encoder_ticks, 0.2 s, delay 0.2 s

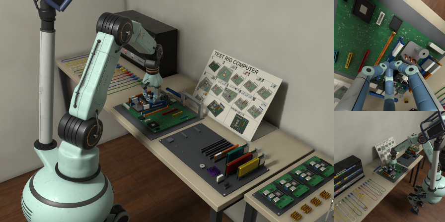R joints -27 18 101 -7 51 -59, 416 216 66, 0 0 -100, 0 100 0, 0, tips 0 -7 148, 8 4 147, -7 4 148. Torso joints 156. Base. Camera -385 -991 891, 50 69 -52, 81 -59 0
1739,2258,3196,1973,2627,1377,0,0,-7,148,8,4,147,-7,4,148,156,0,0,2048

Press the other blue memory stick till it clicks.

1742,2274,3203,1971,2605,1378,0,0,5,141,-5,-3,140,9,-5,139,156,0,0,2048
